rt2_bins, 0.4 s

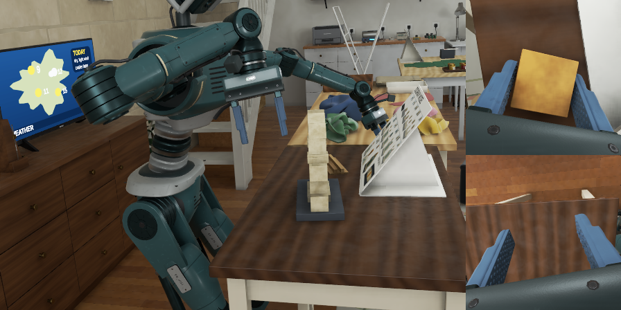R 304 -365 289, 19 -19 -96, -98 -14 -17, 66. L 544 574 32, 47 -17 -87, -34 -94 0, 56. Base. Camera 522 -1350 522, -27 93 -26, 96 26 -7

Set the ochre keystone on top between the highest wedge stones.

0 128 128 128 128 128 128 101 128 128 131 128 128 128 159 128 128 128
